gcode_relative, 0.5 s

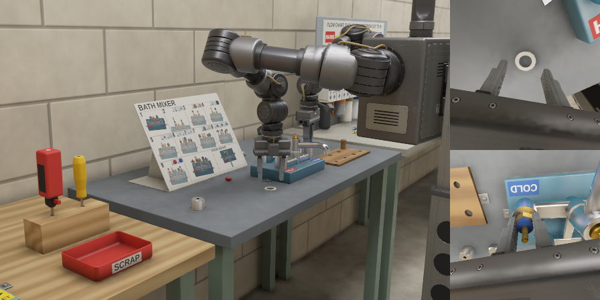R 478 -91 922, 0 0 -100, -27 96 0, 24. L 404 209 866, 1 -1 -100, -66 -75 0, 56. Base. Camera -585 1430 1304, 68 -70 -22, -72 -70 1

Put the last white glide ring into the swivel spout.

T1 G91 G1 X0.0 Y0.0 Z0.0 A0.0 B0.0 C-0.2 S38.1
